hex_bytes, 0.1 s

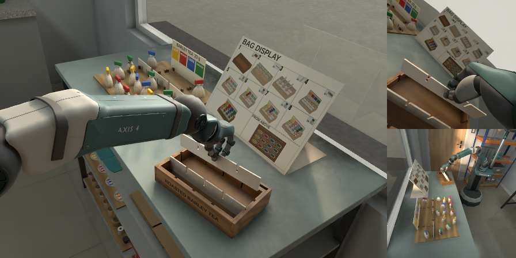R 85 520 636, 5 99 13, 72 -12 68, 0, tips 15 39 124, 21 52 125, 4 55 125. Base. Camera 642, 3 57 82, 100 -5 0

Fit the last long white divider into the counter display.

7FE7FB82E807812810FFF800800800800800800800800800800800800
